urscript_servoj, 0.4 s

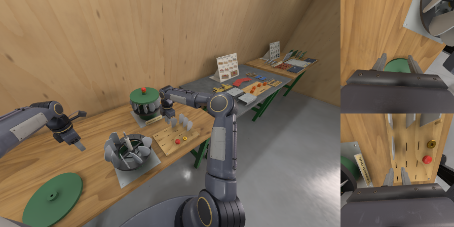R joints 11 45 30 71 -42 77 99, 573 -204 116, -1 -1 -100, -97 -26 1, 20. L joints 7 27 8 80 -24 75 -53, 513 284 176, 0 -1 -100, -86 -51 1, 60. Torso joints 504. Base. Camera 53 -29 672, 70 -26 -66, -35 -94 0
servoj([0.2001, 0.7838, 0.5202, 1.2380, -0.7270, 1.3499, 1.7348]) # right
rq_move(208) # right
servoj([0.1216, 0.4653, 0.1422, 1.3885, -0.4188, 1.3156, -0.9211]) # left
rq_move(116) # left
set_torso([0.504])
set_base([0.000, 0.000, 0.0000])

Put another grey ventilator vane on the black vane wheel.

servoj([0.2706, 0.8295, 0.4842, 1.1597, -0.7345, 1.3234, 1.6244]) # right
rq_move(255) # right
set_base([0.000, 0.000, -0.0002])
